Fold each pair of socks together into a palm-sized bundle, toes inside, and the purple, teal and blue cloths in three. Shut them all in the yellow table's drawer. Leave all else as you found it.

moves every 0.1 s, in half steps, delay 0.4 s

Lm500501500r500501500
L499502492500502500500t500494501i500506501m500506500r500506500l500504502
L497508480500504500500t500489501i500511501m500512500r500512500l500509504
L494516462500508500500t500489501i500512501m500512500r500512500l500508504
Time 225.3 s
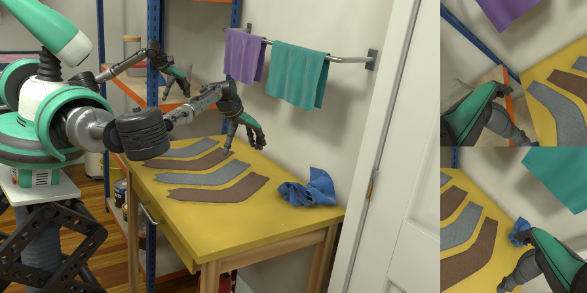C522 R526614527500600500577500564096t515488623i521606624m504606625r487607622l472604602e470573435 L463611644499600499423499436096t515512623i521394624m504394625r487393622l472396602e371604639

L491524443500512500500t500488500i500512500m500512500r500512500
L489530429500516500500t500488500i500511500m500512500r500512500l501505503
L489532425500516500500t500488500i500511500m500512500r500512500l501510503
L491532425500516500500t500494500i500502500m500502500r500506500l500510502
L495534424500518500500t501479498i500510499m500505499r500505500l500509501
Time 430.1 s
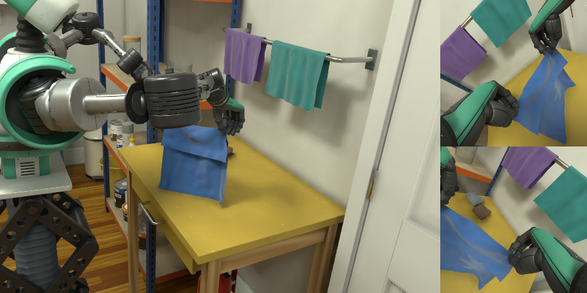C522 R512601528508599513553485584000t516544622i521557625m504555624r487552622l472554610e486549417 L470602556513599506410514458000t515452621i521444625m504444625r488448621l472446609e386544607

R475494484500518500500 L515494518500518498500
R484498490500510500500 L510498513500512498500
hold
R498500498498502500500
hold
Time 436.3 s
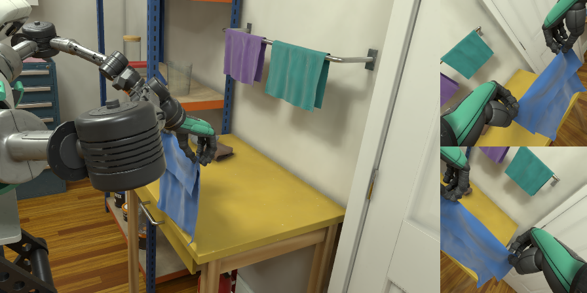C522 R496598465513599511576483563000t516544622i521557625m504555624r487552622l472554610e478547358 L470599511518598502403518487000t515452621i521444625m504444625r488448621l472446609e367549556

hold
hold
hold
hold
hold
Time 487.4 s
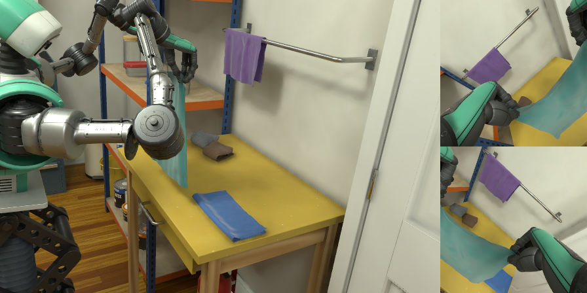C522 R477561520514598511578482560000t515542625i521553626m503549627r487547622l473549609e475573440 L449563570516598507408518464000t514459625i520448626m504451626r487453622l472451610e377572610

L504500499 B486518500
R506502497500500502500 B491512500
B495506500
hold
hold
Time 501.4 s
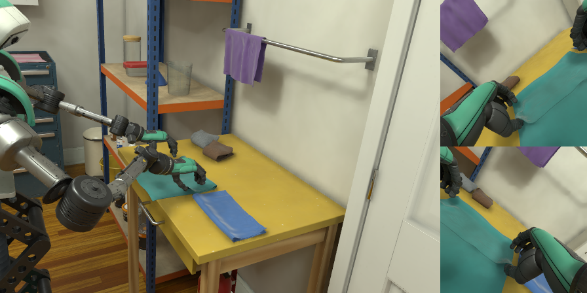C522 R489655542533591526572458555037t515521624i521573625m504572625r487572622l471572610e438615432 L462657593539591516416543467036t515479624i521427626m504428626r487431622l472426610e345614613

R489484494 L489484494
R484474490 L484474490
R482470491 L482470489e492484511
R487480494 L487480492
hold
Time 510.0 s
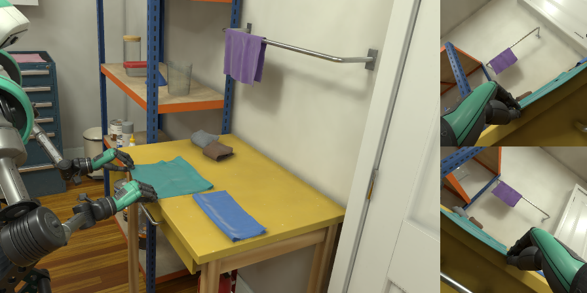C522 R459661526568550553539413531000t515539626i521552626m504550627r487547621l472551609e418625414 L430663577581550532454587481000t515461626i522448626m503449627r488452622l473451609e320626608

hold
R502492500 L502492502t502479492
R504480501498500502500 L502480502500500502500
R509462503495500507500 L507462505497500509500
R513450506492500511500 L511450506494500513500
R522446511488500516500 L518448511493500519500
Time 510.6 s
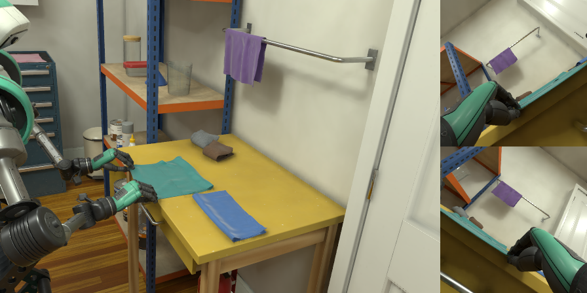C522 R459661526568550553539413531000t514541625i520552626m504550626r487547621l472549609e418625415 L430663577581550532454587481000t515460625i522448626m504449626r488453622l473451609e320626608

R528448514485500520500 L524452515492500526500
R533452517481500523500e533468505 L531456518490500528500
R535458519481500523500e536470513 L535460517488500528500
R538466521481500523500 L537466519488500528500
R539472520481500523500 L538472521490500528500e537472517
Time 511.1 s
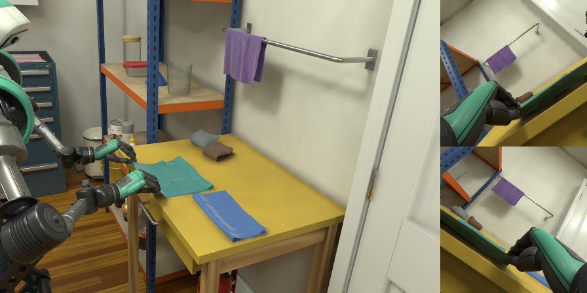C522 R461652527564558550546419535000t514541625i520552626m504549626r487547621l472549609e421620412 L432655578576558530446581478000t515460625i522448626m504449626r488453622l473451609e319622611

R540476522482500525500 L538476521490500528500e541472514
R542480522482500525500 L539480520488500528500e544474512
R542482522481500523500 L540484522488500528500
R542486524481500523500 L540488522488500528500
R542490522482500525500 L540490522490500528500
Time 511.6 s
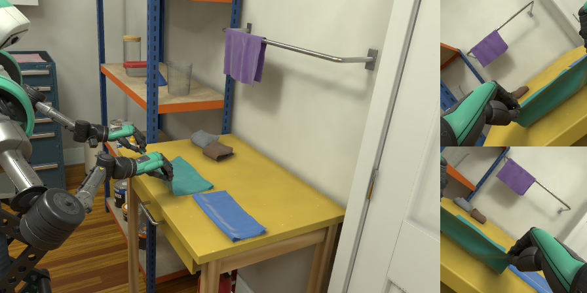C522 R470643532550578539561437548000t514541625i520552626m504549626r487547621l472549609e429614416 L440646583558578523428563471000t515460625i522448626m504449626r488453622l473451609e326615616

R540496522482500525500 L539496520490500528500
R540504522481500523500 L538502521488500528500
R540510522481500523500 L538508521488498528500
R539514520481502523500 L538512521490500528500
R539516520483502523500 L538514521490500528500
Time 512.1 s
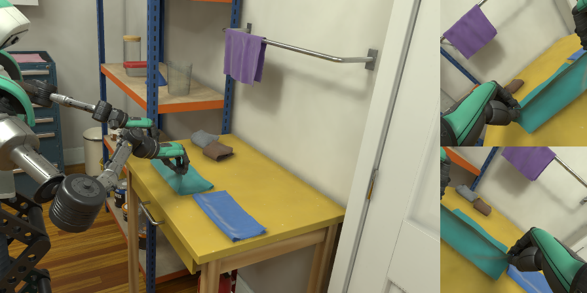C522 R480640537531592524573460556000t514542625i520552626m504550626r487547621l472549609e438610426 L450643588537592515415540466000t515460625i522448626m504449626r488453622l473451609e338609617

R538518521484500525500 L538516521488500528500
R538520521482500525500 L538518521488500528500
R538524521481500523500 L536522521490500528500
R535530519481500523500 L535526519490500528500
R531536518485500519500 L531534518491498524500
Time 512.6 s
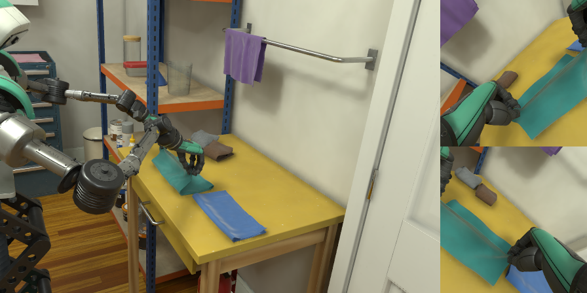C522 R489643543511599508579487560000t514542625i520552626m504550626r487547621l472549609e444607441 L459645593512599505408513464000t515459625i522448626m504449626r488453622l473451609e351606614

R526538514488500514500 L526536514493498519500
R520534509491500509500 L518532509496500513500
R513524504495500507500 L511522506497500507500
R504514501 L503512504
L500504502
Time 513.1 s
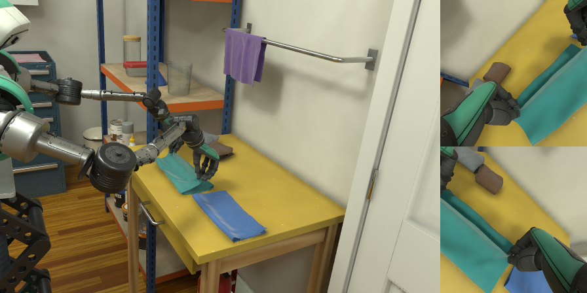C522 R498650547489599492578514561000t514542625i520552626m504550626r487547621l472549609e447605460 L468652597487599495408486464000t514459625i522448626m504449626r488453622l473451609e367603606

hold
hold
hold
R504502501 L505502503
R509502505t502519493 L509502505i498513495
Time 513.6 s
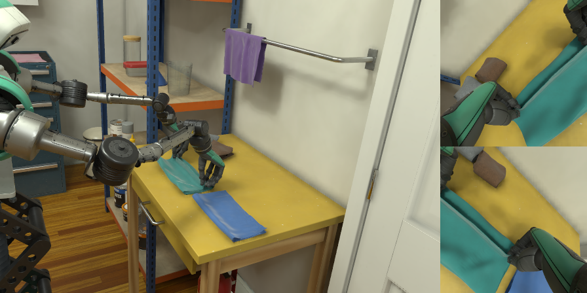C522 R500656549483598488577521560000t514542625i520553626m504550626r487547621l472549609e446605467 L470657598481598492409479464000t514459625i522448626m504449626r488453622l473451609e372603602

R509500505t502510496i500494498m500500498r499507501l499506501 L509500505t502489496i499505498m500499499r499494501l498494501
R507500503t501492499i501511501m500513500r500514501l497516502 L507500505t501507499i500488501m500487500r499486501l498486501
R506498501t501480500i501519500m500518500r500524501l500524500 L505498503t501519499i499480499m500481500r499476501l499476500
R505498503t500477500i500520500m501522500r500517500 L505498503t501522500i499480500m501484500r500481500l501480499
R505496503t500483500i500514498m500514499r501509499l502511499 L504498501i499486499m500488500r501490499
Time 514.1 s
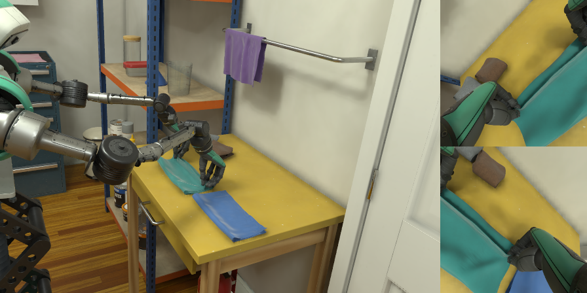C522 R502656550483598488577521560000t514542625i520553626m504550626r487547621l472549609e446604468 L471658599481598492409479464000t514459625i522448626m504449626r488453622l473451609e373603601

R505498503t500493500i500505499m500507499r500506499l501505499 L504498501t500507500i500495500r501494499l501494499
R505498503 L505498503t500501500i500499499m500495500
R505498503r500504500 L505498503m500497500l500499500
R505498503l500501500 L505498503m500499500
R505496503 L504496501
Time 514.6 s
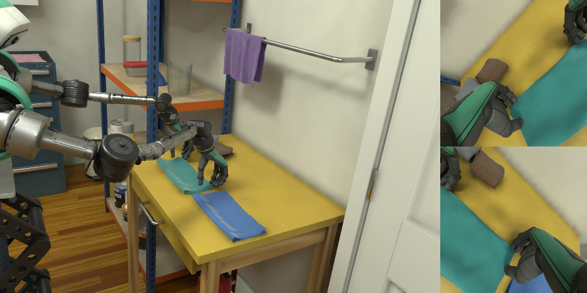C522 R503656550483598488577521560038t515521624i521573626m504573625r487569622l472574609e446604470 L473658600481598492409479464036t515480624i521427626m504429625r487430622l472426609e374603600

R505492503 L504490501m500501500
R502484502 L504482501e506484501
R500474502 L502474502
R500466500 L500468500
R493462495e510484488 L493464495
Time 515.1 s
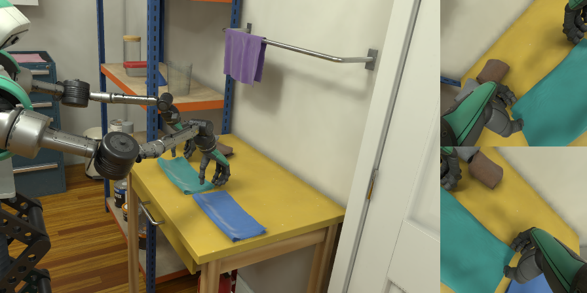C522 R504655551483598488577521560039t515520625i521573626m504574625r488574622l472576609e446603472 L474657601481598492409479464038t515480624i521427625m504426625r488426622l472424609e376602599

R489460492 L487462492
R489474494 L489474496
L496488499
R500500500498500500500
L500500500
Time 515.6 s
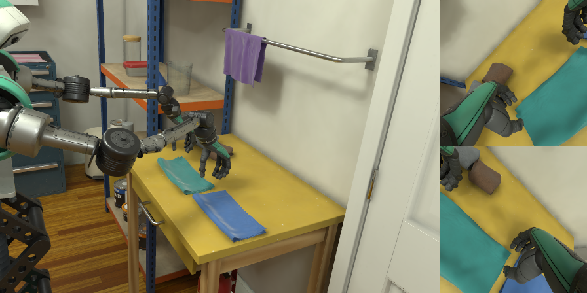C522 R504648551483598488577520560039t515520625i521573626m504574625r488574622l472576609e447600471 L474650600481598492409480464038t515480624i521427625m504427625r488426622l472424609e376599600

hold
hold
hold
hold
L498500498
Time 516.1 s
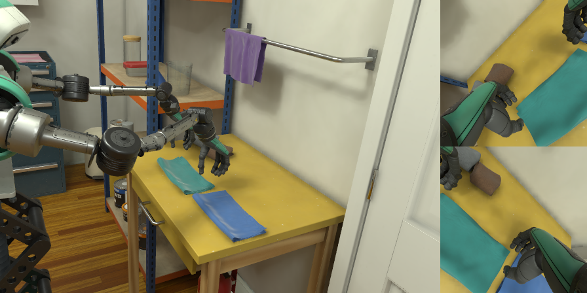C522 R503646550483598487577521560039t515520625i521573626m504574625r488574622l472576609e447599470 L473647600481598492409479464038t515480624i521427625m504427625r488426622l472424609e375598602

hold
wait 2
R498492500503500495500t500495500i500505500m500505500r500506500l500505500 L498492500503500495500t500506500i500494500m500494500r500495500l500494500
R494486501509500491500t500492500i500508500m500508500r500509500l501505500 L494486503506500489500t500509500i500492500m500492500r500492500l500491500
R490476501513500482500i500508500l501505500 L488476504509498480500
R486468504518500475500l500504500 L484468504510498472500i500496500m500496500
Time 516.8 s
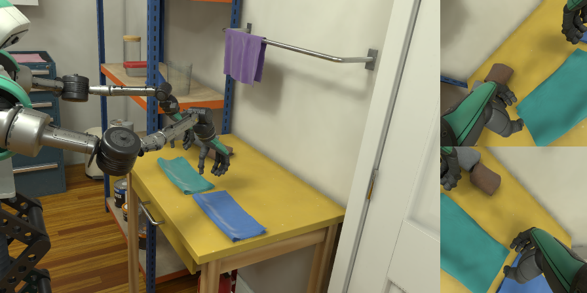C522 R503646550483598487577521560039t515520625i521573626m504574625r488574622l472576609e447599470 L473647600481598492409479464038t515480624i521427625m504427625r488426622l472424609e374598602

R483464505522498472500 L483464507511498468500
R483462505524498472500l500502500 L483464507513498466500
R483464507522498472500l500501500 L483464507515498465500
R483466507522498472500 L483464507515500465500
R481466507524498472500 L483466507513500468500e449504524
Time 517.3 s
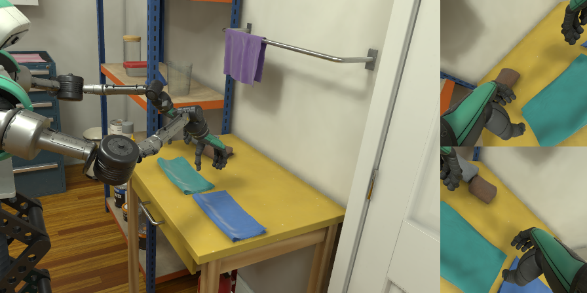C522 R502640551498600498579503561055t515512625i521582626m504582625r487582622l473583609e448601462 L471642601497600499408497462054t515488624i521419625m504419625r488418622l472416609e367600608

R481466507524498472500 L483466507513498468500e452504519
R481466507524498472500 L483466509513498466500e454508515
R481466509522496472500 L483468509515498465500e455512513
R481468509522496472500e490516475 L483468511515498467500
R481468511524498472500e487518480 L483468511515498467500
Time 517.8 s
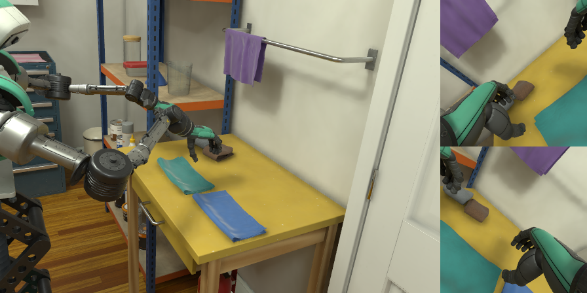C522 R498631554524595519574470560055t515512625i521582626m504582625r487582622l473584609e447605449 L468632604528595512412530463055t515488624i521418625m504418625r488418622l472416609e353602615

R479470511524498472500 L484466513515498465500
R477470512524496472500 L482468513515496465500
R480470513524496472500 L484470513515496467500
R480470513524496472500 L484470513515498467500
R480470515524496472500 L486470512515498467500
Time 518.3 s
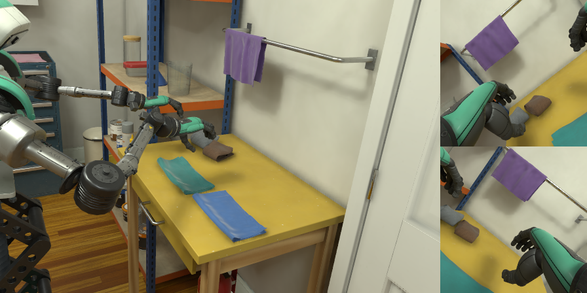C522 R494622557543582537563443553055t515512625i521582626m504582625r487583622l473584609e444609442 L465624606552582524425557467055t515488624i521418625m504418625r488418622l472416609e342605618

R480472513526498472500 L486470514515498467500
R482470513526498474500e475540512 L486470512517498465500
R482470513526498474500 L486472512517496465500
R484470513524498472500 L488472512517496467500e491516493
R485472510524498472500 L490470512517498467500e497512494
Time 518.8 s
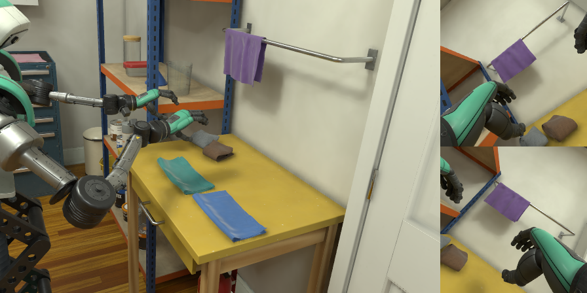C522 R489613561561556556541417538055t515512625i521582626m504582625r487583622l473584609e438619441 L461614610575556536449583476055t515488624i521418625m504418625r488418622l472416609e333610618

R487470510526498474500 L489470510517498467500e499512492
R486470512526498474500 L489472508515498467500e505514491
R486468512526498472500 L489470508517496465500e509512493
R486472512526498472500 L489474508517498467500
R488468512526498474500 L491472507517498467500
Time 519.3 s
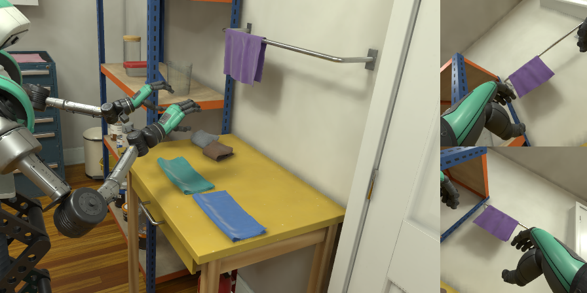C522 R484604565570526567519403518055t515512625i521582626m504582625r487583622l473584609e431629444 L458605613586526544477597489055t515488624i521418625m504418625r488418622l472416609e330614616

R488466512526498474500 L491470509517496467500
R487466510526498474500 L491472507517496467500
R487466510526498474500 L493472507517498467500
R489468510526500474500 L493474507518498469500
R490470512525500476500 L495474507518498469500
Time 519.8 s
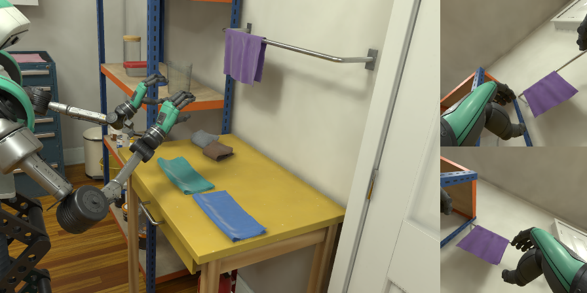C522 R481595568571493571495400495055t515512625i521582626m504582625r487583622l473584609e430631452 L455597616588492547507600503055t515488624i521418625m504418625r488418622l472416609e332617614

R493476509517500481500 L495480505513498476500
R495484505512500488500 L496486503508498485500
R498492500 L498492500505498493500
R498496500 L500496498502500498500
R500498500500500500500
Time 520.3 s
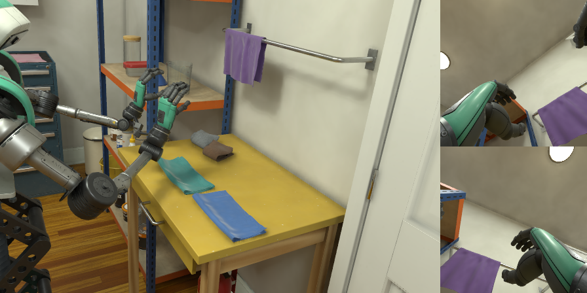C522 R477585570564461566473408472055t515512625i521582626m504582625r487583622l473584609e433628463 L453589617580461545534592519055t515488624i521418625m504418625r488418622l472416609e339619612

hold
hold
B503500500
B509500501
B516500501
B522499501
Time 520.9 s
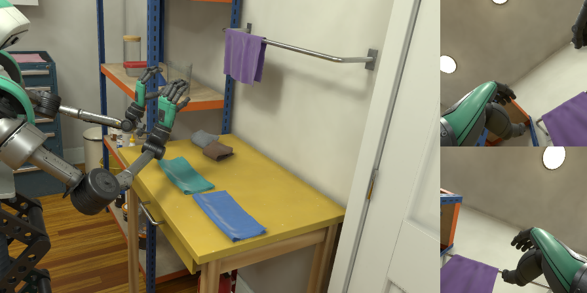C522 R477583571563456564469410469055t515512625i521582626m504582625r487583622l473584609e433626466 L453587618578456544538590522055t515488624i521418625m504418625r488418622l472416609e342619611

B528499501
B533499502
B536499503
B538499503
B539500502
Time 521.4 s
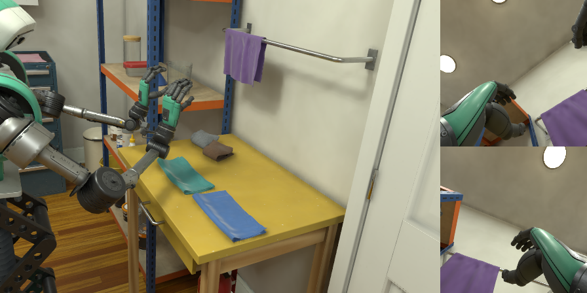C522 R481583574563456564469410469055t515512625i521582626m504582625r487583622l473584609e438626469 L457587620578456545538590522055t515488624i521418625m504418625r488418622l472416609e347619614

B539500502
B538499502
B536499503
B532499502
B527499502
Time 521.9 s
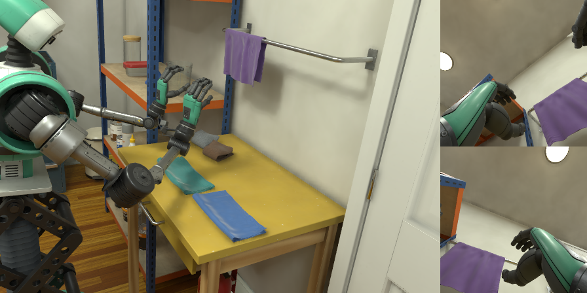C522 R498583584562456565470410468055t515512625i521582626m504582625r487583622l473584609e455626479 L473587630578456545538590522055t515488624i521418625m504418625r488418622l472416609e362619622

B522499501
B517500501
B510500501
hold
hold
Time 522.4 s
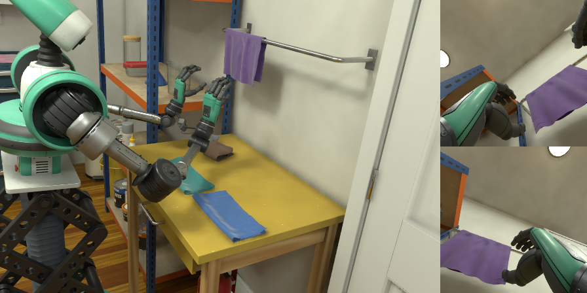C522 R514584593562456565470410468055t515512625i521582626m504582625r487583622l473584609e471626488 L489588640577456546537590522055t515488624i521418625m504418625r488418622l472416609e377619631

hold
hold
hold
R507500503 L507500503
R513496504502502498500 L513496504
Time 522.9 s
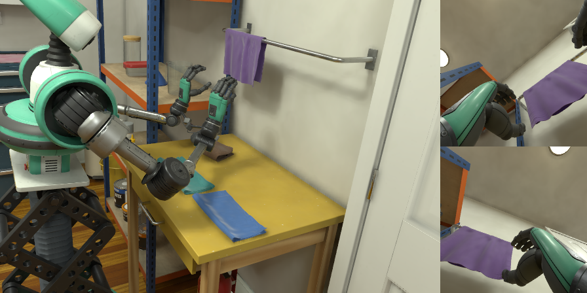C522 R517584596562456566470410468055t515512625i521582626m504582625r487583622l473584609e475626490 L492587642577456546538590522055t515488624i521418625m504418625r488418622l472416609e381619633

R519492507 L520492509502502498500
R528492510502504498500 L528490512503502495500
R534492513502504498500 L533490515501502496500
R537494515502504498500 L535492515502502498500
R535492515 L533492515
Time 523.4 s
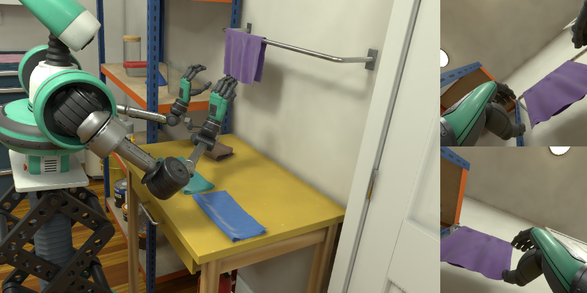C522 R518583596562456565470410468055t515512625i521582626m504582625r487583622l473584609e476626491 L493587643577456546538590522055t515488624i521418625m504418625r488418622l472416609e382619633

R534490513502502500500 L533490515
R534490513 L533488515
R534492513500504500500 L531490516
R532494513 L531490516
R530492512 L529492516
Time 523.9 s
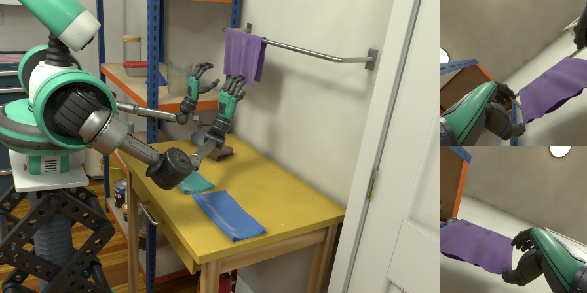C522 R526582599562453563467411467055t515512625i521582626m504582625r487583622l473584609e477621499 L500585646577453544541588524055t515488624i521418625m504418625r488418622l472416609e391617631

R524494509 L522492513
R515496508 L513496508
R509496503
hold
L500498500
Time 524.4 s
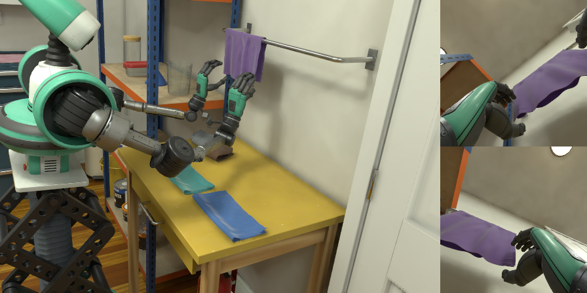C522 R536579603563453561466412467055t515512625i521582626m504582625r487583622l473584609e478616507 L509582651577453544541588524055t515488624i521418625m504418625r488418622l472416609e401614627

hold
hold
hold
Rt500501500i500499500r500499500l500499500 Lt500498500i500501500m500501500r500501500l500501500
R500498502t500503500m500499500r500498500l500498500 L498498498t500496500r500502500l500502500
R500496502t500508500i500496500m500498500r500496500l500496500 L498496498t500491499i500504500m500502499r500504500l500504500
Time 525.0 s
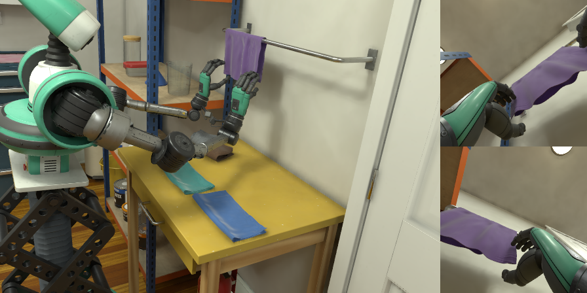C522 R538579604563453561466412468055t515512625i521582626m504582625r487583622l473584609e477614509 L511582652577453544540588523055t515488624i521418625m504418625r488418622l472416609e403613626

R500494502t500504500m500496500 L498496498t500499500i500501500m500501500
R500494502t500504500m500498500r500495500l500496500 L498496498t500495500i500503500m500502500r500504500l500504500
R500494502t500501500i500498500m500498500r500498500 L498496498t499500500r500502500l500502500
R500494502r500495500l500496500 L498496498t500498500i500505500m500505500r500503500l500503500
R498494498t500506499i500496499m500498500r500495500l500496500 L495496497t500499500i500501500m500501500
R493496497t500502500i500497500m500498500r500498500l500499500 L491496495t500494499i500503500m500502500l500502500
R491496493t500502500i500498500m500499500 L489496494t500501500i500499500
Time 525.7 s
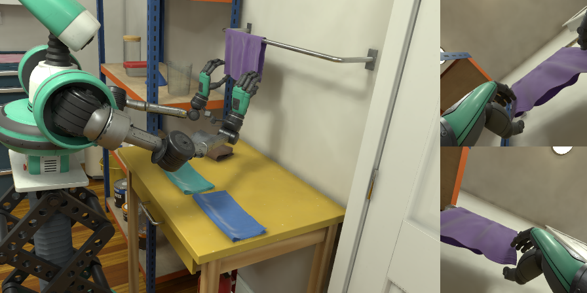C522 R538578604563453561466412468046t515517625i521578626m504579625r488578622l473580609e477613510 L511581652577453544540588523048t515483624i521421625m504420625r488422622l472420609e402613627

R489496494t500507499i500496500m500497500r500497500l500497500 L491496493t500496500i500503500m500502500r500501500l500501500
R489496494t501515497i500492499m500495499l500496500 L491498495t500501500i500502500m500502500
R491498495t501517496i500491498m500494499r500496500l500495500 L491496493t500498500i500501500m500501500r500503500l500503500
R493496495t501513497i500492498m500495499r500496500l500496500 L491496495t500493499i500503500m500502500r500505500l500505500
R491496495i500494499m500496499r500496500l500496500 L491496495t500497500i500504500m500505500
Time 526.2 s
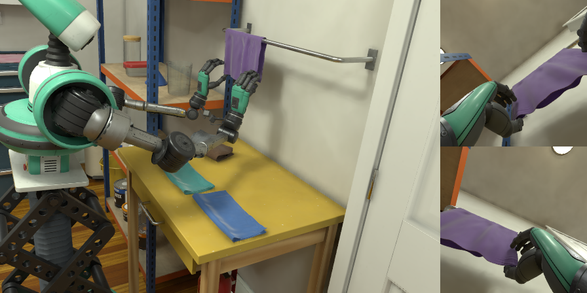C522 R537577604564453561466412468040t515521624i521575625m504577625r488574622l472576609e478614508 L510580651577453544540589523040t515479624i521425625m504423625r488425622l472423609e400614628

R491496495m500496500r500496500l500496500 L491498495
R493498497t499499501i500499501r500496500l500496500 L493498495i501500500m500501500r500502500l500502500
R496498499t499496502i500501501r500497500l500496500 L495498497t500495500i500502500m500500499r500503500l500503500
Rt499494502r500497500 Lt500500501i500501500m500502500r500499500l501500500
Rr500497500l500497500 Lt500497500i500503500m500502500r500503500l500503500
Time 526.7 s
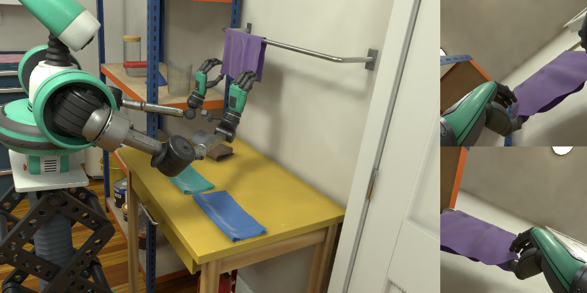C522 R535576603564453561466412468013t516539621i521564623m504570624r488568622l472570609e478616505 L507580649577453544540589523032t515475624i521428625m504426625r488430622l472428609e398614629

Rt500496502m500500501 Lt500503500i500501500r500498500l500498500
Rt500497501i500501501
Li500499500
Rm500499500r500499500l500499500
Lt500499500i500501500r500502500l500501500
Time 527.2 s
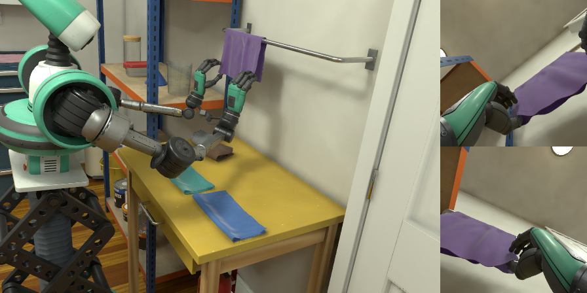C522 R534576602564453561466412468016t515534623i521563624m504567624r488563622l472565609e478616504 L506579649577453544540589523028t515474624i521431625m504430625r488431622l473430609e396614630

R500500500r499500500l501500500 L500500500i500501500r500505500l500505500
R500502500t500498501m500499500r500504500l500504500 L502502500t500494499i500503500m500501500
R500504500m500498500 L502502502t500498500m500503500l500503500
R502504502t500499501i500499500m500499500r500501500l500501500 L502502502t500497500i500504500m500504500r500502500l500502500
R502504502t500501500r500497500l500497500 L502502502t500498501i500504500m500504500r500503500l500503500
R502504502t501508498i500496499m500499500r500495500l500495500 L502504502i500504500m500504500r500504500l500504500
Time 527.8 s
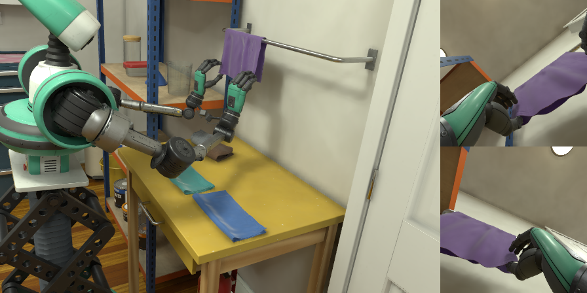C522 R534576602564453561466412468019t515531624i521564625m504566625r487561622l472563609e478616504 L507579649577453544540588523029t515475624i521432625m504430625r488432622l472430609e396614630

R502504502t501515496i500492498m500497499r500496500l500496500 Lt500496500i500504500m500504500r500506500l500505500
R502504502t501517495i499491498m500496499 L502502500t500495500i500504500m500504500r500506500l500505500
R500502502m500496499r500498500 L502502500t500495500i500504500m500504500r500506500l501505500
R500504502i500496499m500497499r500498500l500498500 L502504502t500496500i500505500m500505500r500506500l501505500
R502504502t501506497i500495498m500497499r500497500l500497500 L502504502t500495500i500505500m500505500r500506500l500505500
